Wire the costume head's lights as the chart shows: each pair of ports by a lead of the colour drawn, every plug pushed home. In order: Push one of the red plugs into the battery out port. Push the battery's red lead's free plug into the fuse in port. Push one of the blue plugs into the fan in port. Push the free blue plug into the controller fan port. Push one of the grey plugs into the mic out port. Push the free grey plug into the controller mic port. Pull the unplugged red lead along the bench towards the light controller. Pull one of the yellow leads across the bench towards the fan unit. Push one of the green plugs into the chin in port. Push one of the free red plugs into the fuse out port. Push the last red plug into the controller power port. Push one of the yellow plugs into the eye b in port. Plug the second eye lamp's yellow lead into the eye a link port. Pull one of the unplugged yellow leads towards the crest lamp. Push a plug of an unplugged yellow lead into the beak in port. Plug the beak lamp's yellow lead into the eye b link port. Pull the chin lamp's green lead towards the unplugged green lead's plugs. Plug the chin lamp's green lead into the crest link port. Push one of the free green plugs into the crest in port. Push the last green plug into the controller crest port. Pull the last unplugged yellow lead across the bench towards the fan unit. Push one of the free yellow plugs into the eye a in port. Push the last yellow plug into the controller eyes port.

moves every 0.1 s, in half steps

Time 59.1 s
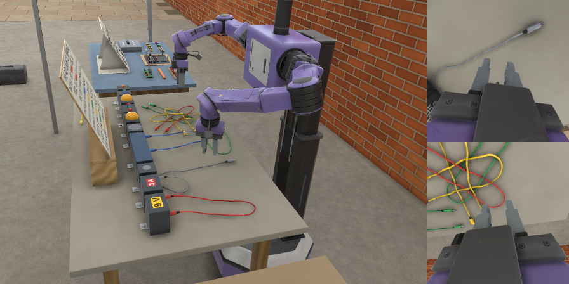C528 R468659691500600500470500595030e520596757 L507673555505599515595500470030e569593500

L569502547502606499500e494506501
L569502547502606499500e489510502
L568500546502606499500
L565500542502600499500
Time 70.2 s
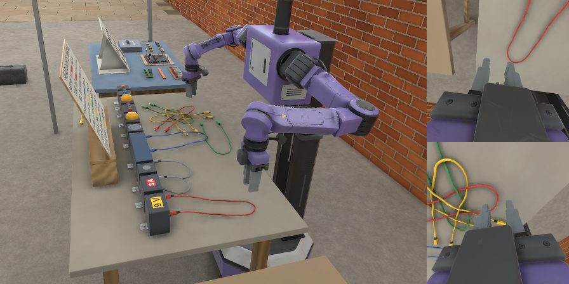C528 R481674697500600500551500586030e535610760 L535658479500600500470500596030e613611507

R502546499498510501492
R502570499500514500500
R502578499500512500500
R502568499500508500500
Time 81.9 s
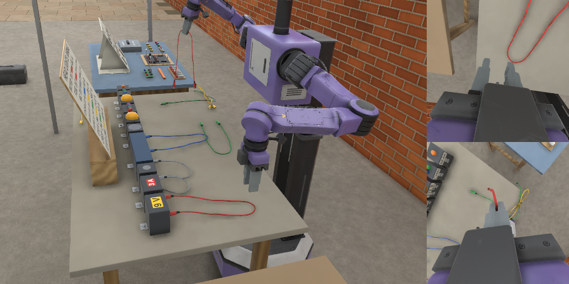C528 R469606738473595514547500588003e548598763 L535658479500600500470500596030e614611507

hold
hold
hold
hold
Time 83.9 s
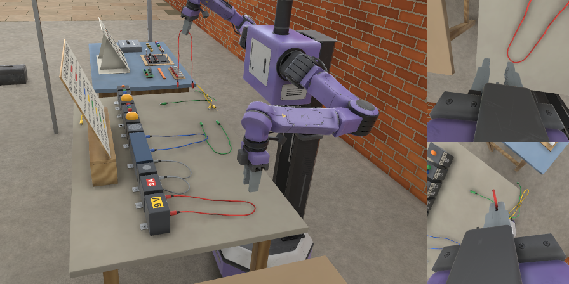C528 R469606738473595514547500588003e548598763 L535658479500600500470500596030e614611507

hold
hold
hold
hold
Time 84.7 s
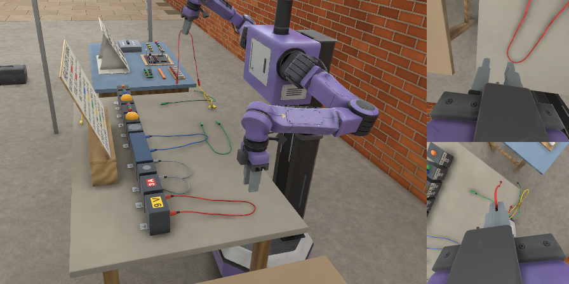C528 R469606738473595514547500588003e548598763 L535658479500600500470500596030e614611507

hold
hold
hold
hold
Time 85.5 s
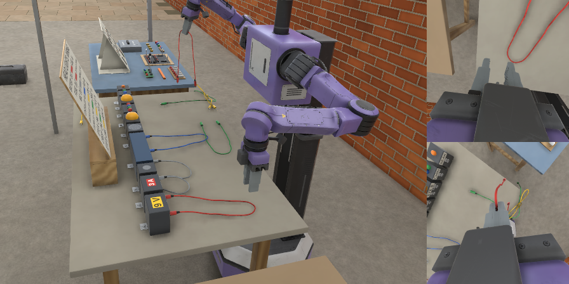C528 R469606738473595514547500588003e548598763 L535658479500600500470500596030e614611507

hold
hold
hold
hold
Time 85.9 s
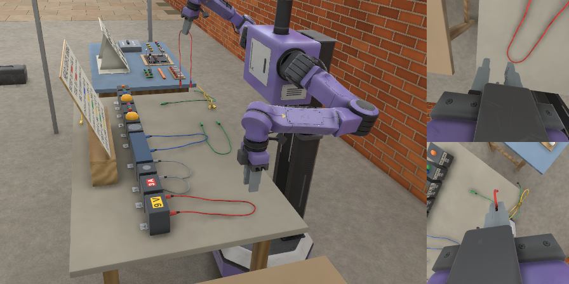C528 R469606738473595514547500588003e548598763 L535658479500600500470500596030e614611507

hold
hold
hold
hold
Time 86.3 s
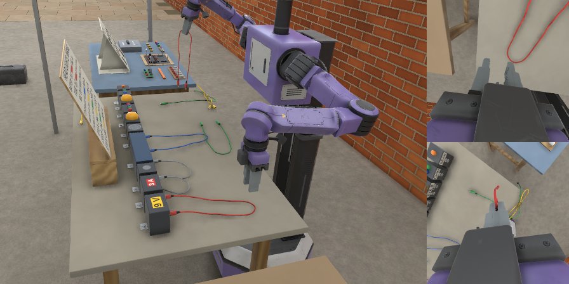C528 R469606738473595514547500588003e548598763 L535658479500600500470500596030e614611507

hold
hold
hold
hold
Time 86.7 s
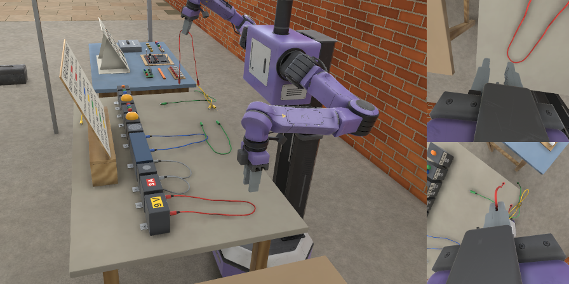C528 R469606738473595514547500588003e548598763 L535658479500600500470500596030e614611507

hold
hold
hold
hold
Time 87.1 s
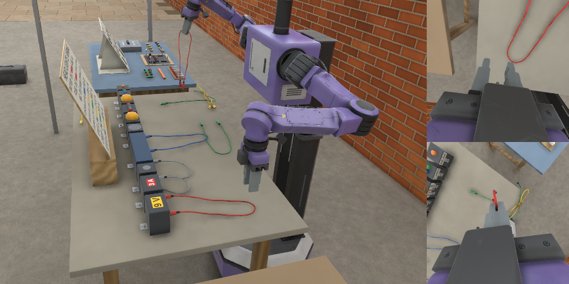C528 R469606738473595514547500588003e548598763 L535658479500600500470500596030e614611507

hold
hold
hold
hold
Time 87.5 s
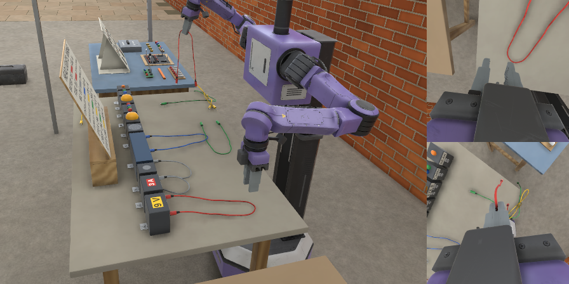C528 R469606738473595514547500588003e548598763 L535658479500600500470500596030e614611507

hold
hold
hold
hold
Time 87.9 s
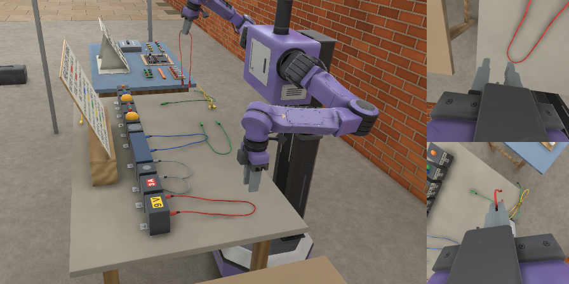C528 R469606738473595514547500588003e548598763 L535658479500600500470500596030e614611507

hold
hold
hold
hold
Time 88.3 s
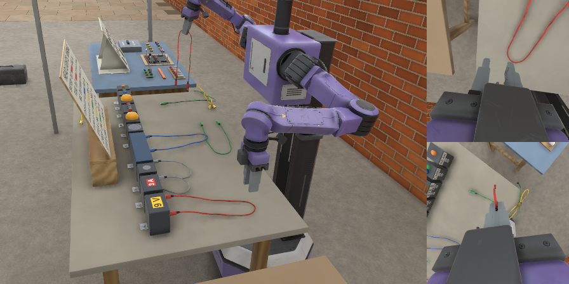C528 R469606738473595514547500588003e548598763 L535658479500600500470500596030e614611507

hold
hold
hold
hold
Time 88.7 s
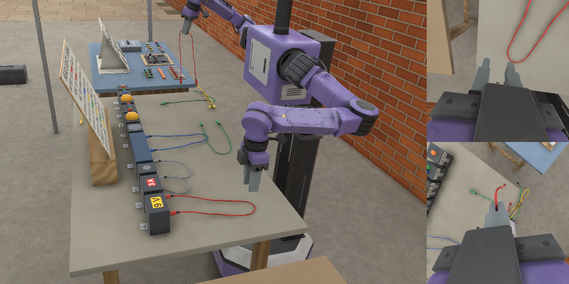C528 R469606738473595514547500588003e548598763 L535658479500600500470500596030e614611507

hold
hold
hold
hold
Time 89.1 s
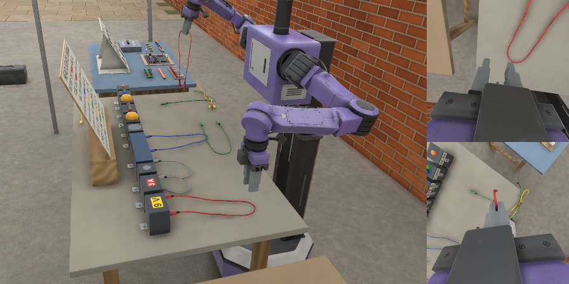C528 R469606738473595514547500588003e548598763 L535658479500600500470500596030e614611507

hold
hold
hold
hold
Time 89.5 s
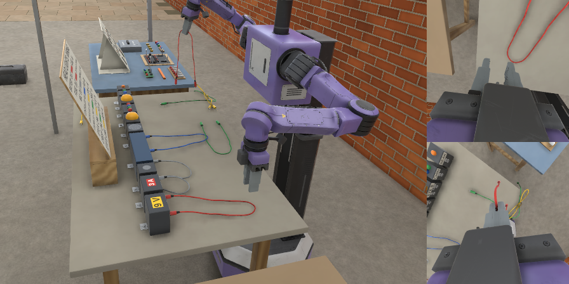C528 R469606738473595514547500588003e548598763 L535658479500600500470500596030e614611507

hold
R497498472500496500500
R493498439501492502500
R489498397501488502500
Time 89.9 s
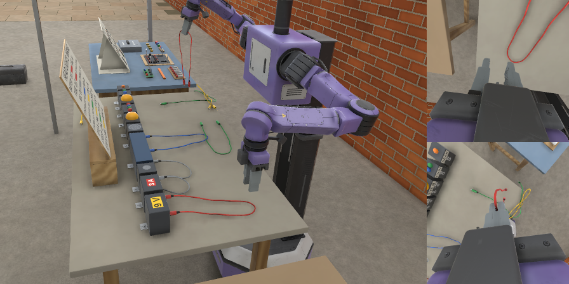C528 R469606734472595514545500589003e546597763 L535658479500600500470500596030e613611507

R485500371501486502500
R484500355501484502500
R484500351499482503500
R485500352498482501500
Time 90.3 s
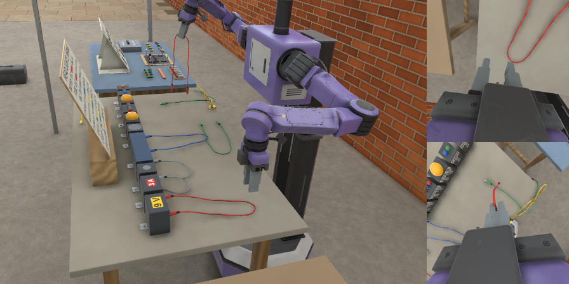C528 R467606713470595513538499592003e530594760 L535658479500600500470500596030e614611507

R485500352498482501500
R488500350498482501500
R492498348499484503500e388464428
R498498351498486501500e403450421
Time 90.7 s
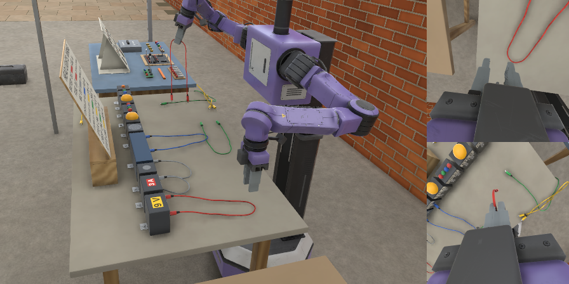C528 R464606684468595509527500596003e508591750 L534658479500600500470500596030e613611507

R505498354500488500500e417436417
R513500356500490500500
R519502358499492498500
R527504360496492498500e443444399
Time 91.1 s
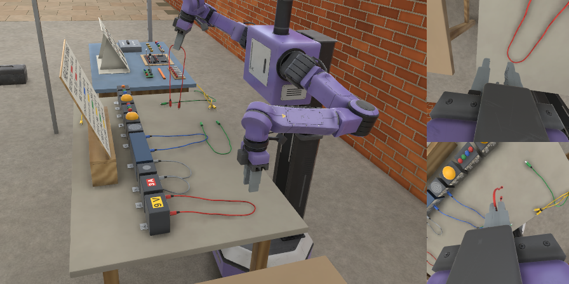C528 R465606662468594508521499598003e494580734 L535658479500600500470500596030e614611507

R533504363e452446391
R540504366498496497500e459452387
R544504368497498495500e465460381
R545506367497500495500e477458378
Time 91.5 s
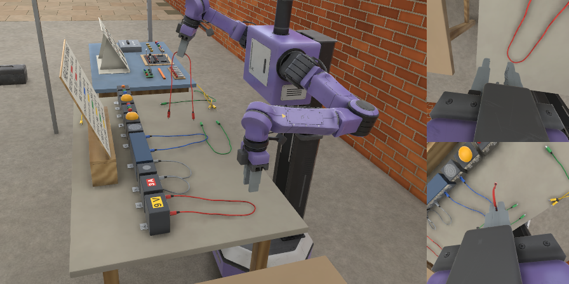C528 R472607635470595506518499598003e486571714 L535658479500600500470500596030e613611507

R545506367497500495500e489456378
R546506369497500495500e499462374
R546504369496500493500e503474374
R546504369e509486373
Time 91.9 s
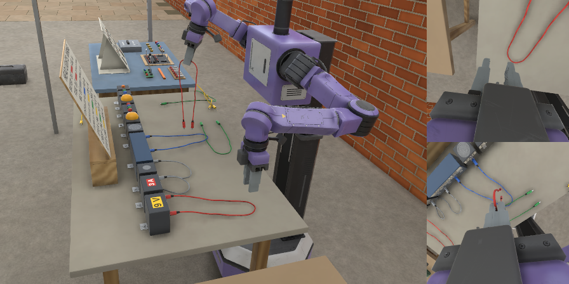C528 R480609612474596506519499598003e485564692 L535658479500600500470500596030e613611507

R546504369497500495500e516494373
R546506369497500495500e525500372
R546506369496500493500e533506374
R546504369e542512374
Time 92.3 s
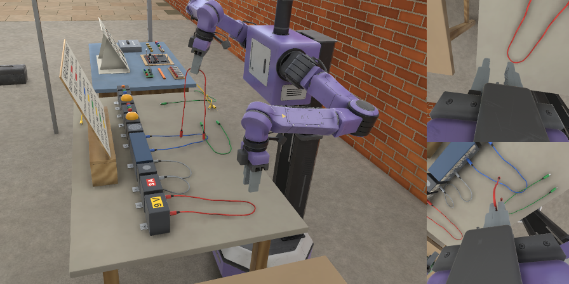C528 R487610592477597505519499598003e489563669 L535658479500600500470500596030e613611507

R546506369497498495500e552518377
R549512372497498495500e562524378
R550526385496500493500e561532393
R549552426495500491500e532538434
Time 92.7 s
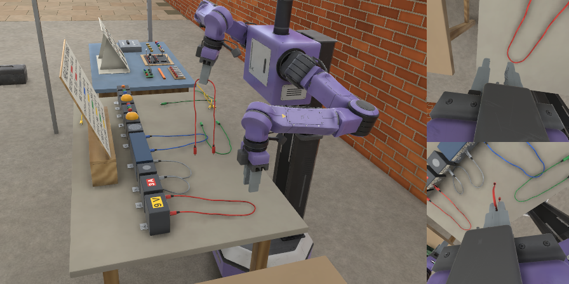C528 R497612567481598505519499598003e499567647 L535658479500600500470500596030e613611507

R543576474495500491500e495540480
R533588524495500491500e461534521
R524590555498500492500e446532547
R518588571498500492500e444530558
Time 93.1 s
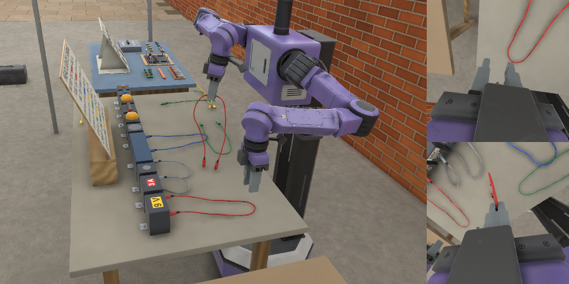C528 R504624565485599502519501598003e495573648 L535658479500600500470500596030e613611507

R517588574500500493500e448532560
R519588573500500493500e453536557
R520588575500500493500e458538554
R520586575500500493500e462540553
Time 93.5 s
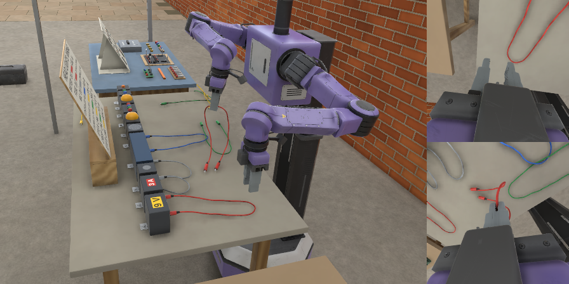C528 R507642579490599501518501598003e487580658 L535658479500600500470500596030e613611507

R518586576500500493500e467540553
R520586575499500494500e469546554
R520588575499500494500e472550554
R520588575499500494500e477550551
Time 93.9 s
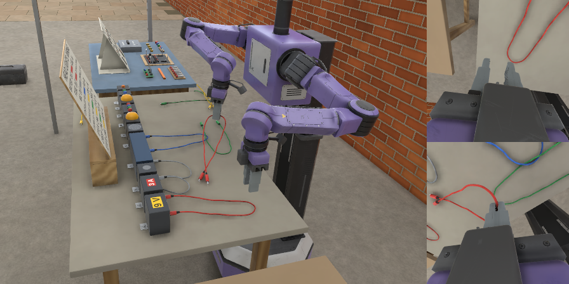C528 R511657592493600501518501598003e481587667 L535658479500600500470500596030e614611507

R520586575500500493500e479550555
R520586575500500493500e485550552
R519586573499500494500e486552553
R518584571500500496500e489552556
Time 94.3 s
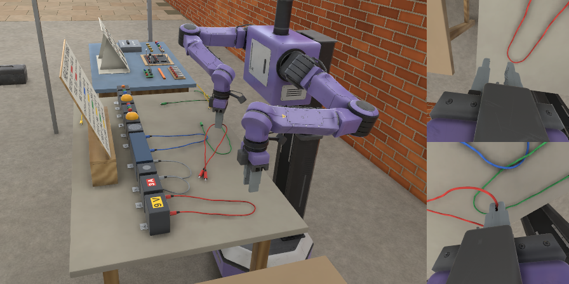C528 R514673605497600500519500598003e478596677 L535658479500600500470500595030e613612507

R518578568500500496500e493548554
R515568563e498542543
R513558555e499534540
R509546546
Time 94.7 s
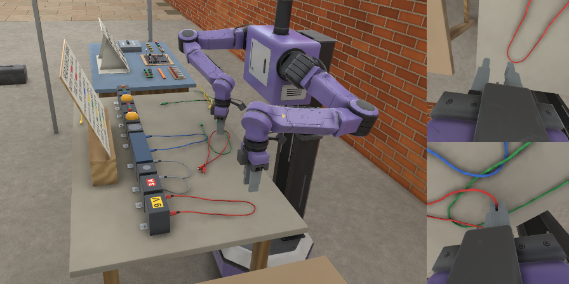C528 R517685616499600500519500598003e477604685 L535658479500600500470500596030e613611507

R505536535
R504522521
hold
hold
